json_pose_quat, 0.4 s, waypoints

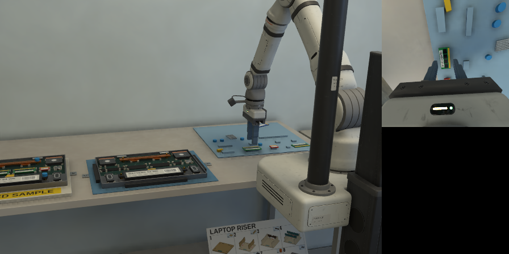R 518 58 875, 0 1 -100, 100 -5 0, 38. Base. Camera -994 756 1430, 91 -28 -30, -28 -96 1
{"arm": {"position": [0.518, 0.058, 0.875], "rotation": [0.003, -0.723, -0.691, -0.002], "gripper": 0.038}, "base": [0.000, 0.000, 0.000]}

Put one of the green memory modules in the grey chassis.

{"arm": {"position": [0.517, 0.059, 0.847], "rotation": [0.001, -0.723, -0.691, 0.001]}}
